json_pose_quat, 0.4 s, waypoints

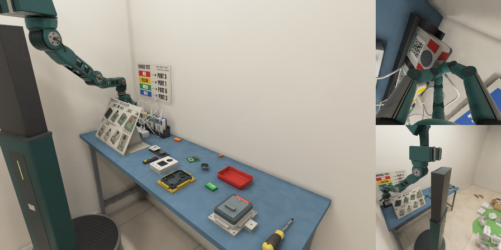R 702 7 969, 64 -21 -74, 68 -29 67, 2, tips 0 2 147, 11 6 151, -11 6 150. Base. Camera -651 -1055 1404, 86 38 -33, 40 -92 0
{"arm": {"position": [0.702, 0.007, 0.969], "rotation": [0.285, 0.773, 0.523, 0.218], "gripper": 0.002, "thumb": [0.000, 0.002, 0.147], "index": [0.011, 0.006, 0.151], "middle": [-0.011, 0.006, 0.150]}, "base": [0.000, 0.000, 0.000]}

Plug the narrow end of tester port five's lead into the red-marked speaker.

{"arm": {"position": [0.699, 0.008, 0.959], "rotation": [0.282, 0.773, 0.522, 0.222], "gripper": 0.034, "thumb": [0.000, 0.024, 0.130], "index": [-0.023, -0.013, 0.119], "middle": [0.022, -0.013, 0.120]}, "base": [0.000, 0.000, 0.001]}
